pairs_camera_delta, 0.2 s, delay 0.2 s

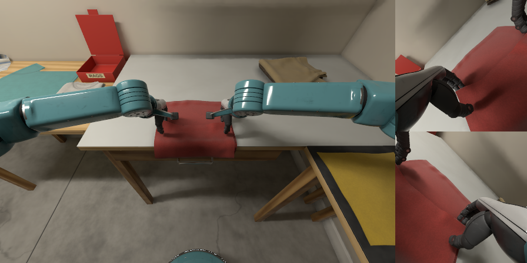R 99 -25 571, 0 65 76, 0 -76 65, 42, tips 15 18 124, 21 75 126, 4 75 125. L -125 -25 570, 0 65 76, 0 76 -65, 42, tips 15 -18 124, 21 -76 125, 4 -75 125. Base. Head 0 50. Camera 1294, 0 -64 -77

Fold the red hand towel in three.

R: position x=+1 y=-9 z=+9 rotation rx=+6.0 ry=+0.0 rz=+0.0 grip=+1 thumb thumb_x=+0 thumb_y=+0 thumb_z=+0 index index_x=+0 index_y=+0 index_z=+0 middle middle_x=+0 middle_y=+0 middle_z=+0 | L: position x=+0 y=-10 z=+10 rotation rx=+6.0 ry=+0.1 rz=+0.0 grip=+1 thumb thumb_x=+0 thumb_y=+0 thumb_z=+0 index index_x=+0 index_y=+0 index_z=+0 middle middle_x=+0 middle_y=+0 middle_z=+0 | base forward=+0 left=+0 turn_left=+0.0 | head pan=+0.0 tilt=-0.1
